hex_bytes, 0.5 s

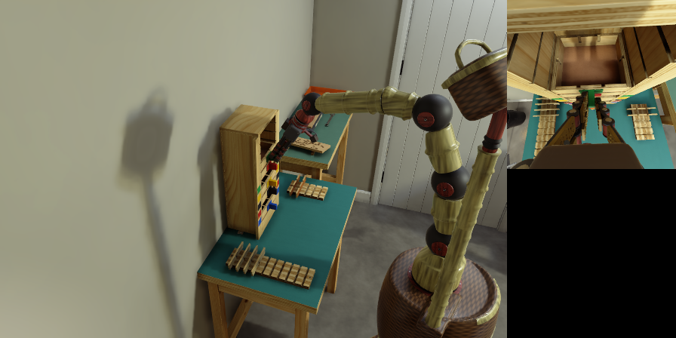R 64 910 1426, -46 87 18, 37 1 93, 14. Base. Camera 1268, -2 56 82, 100 3 0

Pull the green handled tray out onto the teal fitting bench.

7908077C2800800800FFF800800800
